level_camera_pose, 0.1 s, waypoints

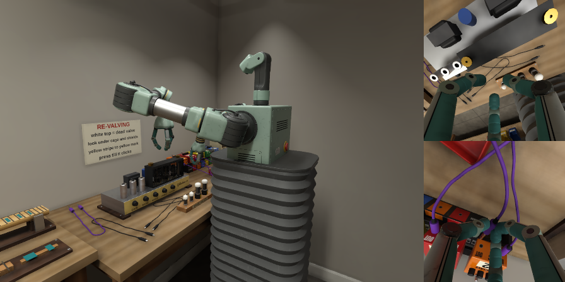R -104 394 1416, -21 96 18, -66 0 -75, 5, tips 0 -16 145, 6 6 142, -5 6 146. L -226 217 1061, 0 100 0, 52 0 86, 31, tips 0 24 147, 20 -12 146, -20 -12 146. Base. Camera 482, 0 17 98, 100 -1 0
R474599604479596518434500425005t500500500i500500500m500500500 L444554515500600500552500586031t500500500i500500500m500500500 B500500500

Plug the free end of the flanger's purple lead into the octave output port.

R474598604479596518435500424025t502532478i477484478m517472478 L444554515500600499553500585031
